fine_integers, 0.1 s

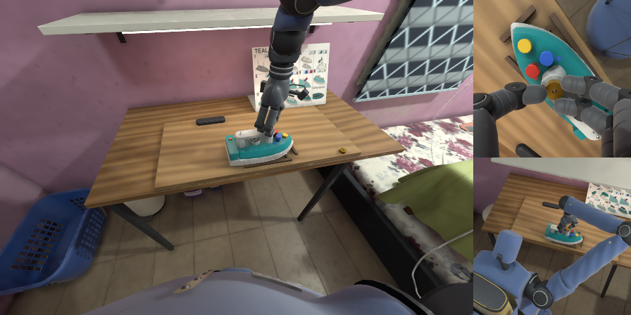R 585 -94 134, 1 0 -100, -88 48 0, 12, tips 0 -18 158, 15 19 161, -15 13 157. Base. Head 3 48. Camera 134 0 479, 67 3 -74, 5 -100 0
58535,-9390,13370,-16012,26944,11,1166,0,-1803,15766,1517,1938,16067,-1517,1288,15719,0,0,0,455,8366

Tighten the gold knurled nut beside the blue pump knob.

58385,-9615,13249,-9864,29836,77,46,0,-1076,15380,1517,924,15577,-1517,1114,15619,-2,6,-1,455,8356
